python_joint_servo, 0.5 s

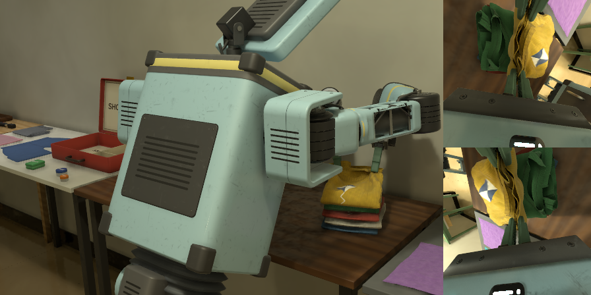R joints 117 23 -97 67 110 -107 -66, 525 -175 936, -47 -6 -88, 82 35 -46, 6. L joints 107 6 -80 70 -73 86 -6, 485 -76 940, -35 -34 -87, -85 -27 45, 6. Torso joints 412. Base. Camera -854 -827 1408, 71 65 -26, 67 -75 -5
right.servo_j([2.047, 0.396, -1.687, 1.165, 1.925, -1.872, -1.152])
right.gripper.move(0.006)
left.servo_j([1.875, 0.100, -1.400, 1.224, -1.279, 1.505, -0.099])
left.gripper.move(0.006)
torso.move(0.412)
base.move(0.000, 0.000, 0.000)

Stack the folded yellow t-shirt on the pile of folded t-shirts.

right.servo_j([1.995, 0.248, -1.711, 0.879, 1.905, -1.949, -1.281])
left.servo_j([1.833, 0.056, -1.387, 1.036, -1.235, 1.553, -0.242])
left.gripper.move(0.004)
